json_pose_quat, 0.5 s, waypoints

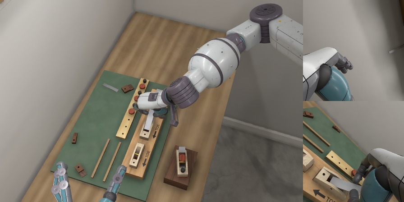R 623 -186 96, 2 -21 -98, 100 8 0, 7, tips 25 38 134, 27 76 135, 8 56 78. L 610 221 427, 33 -93 17, -94 -34 1, 119, tips 22 14 152, 30 -130 154, 6 -130 154. Base. Camera 369 444 1130, 22 -54 -81, -92 -38 1
{"right": {"position": [0.623, -0.186, 0.096], "rotation": [0.079, 0.676, 0.729, -0.072], "gripper": 0.007, "thumb": [0.025, 0.038, 0.134], "index": [0.027, 0.076, 0.135], "middle": [0.008, 0.056, 0.078]}, "left": {"position": [0.610, 0.221, 0.427], "rotation": [0.442, 0.528, -0.368, 0.625], "gripper": 0.119, "thumb": [0.022, 0.014, 0.152], "index": [0.030, -0.130, 0.154], "middle": [0.006, -0.130, 0.154]}, "base": [0.000, 0.000, 0.000]}

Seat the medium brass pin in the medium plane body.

{"right": {"position": [0.624, -0.192, 0.113], "rotation": [0.129, 0.669, 0.722, -0.119], "gripper": 0.000, "thumb": [0.025, 0.047, 0.130], "index": [0.028, 0.068, 0.132], "middle": [0.008, 0.056, 0.079]}}
